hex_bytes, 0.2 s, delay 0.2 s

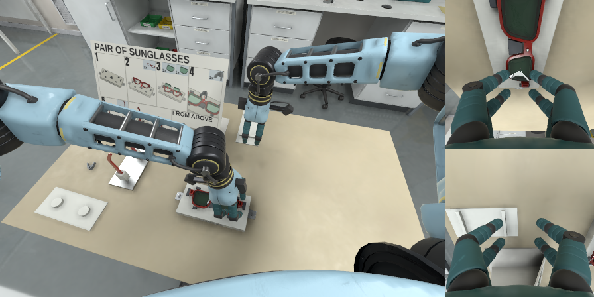R 95 460 391, 0 100 0, -24 0 -97, 52, tips 19 -34 131, 19 34 131, -19 34 131, -19 -34 131. L 29 484 170, 25 96 -8, 24 1 97, 30, tips 18 23 131, 19 -23 131, -19 -23 131, -19 24 131. Base. Camera 535, 0 81 58, 100 0 0

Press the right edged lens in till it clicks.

8008008008008008008818008008008008008008008008008008008008007F47F1800800800F608007EC7E78008437CD8008427DA8007C37DA800800800
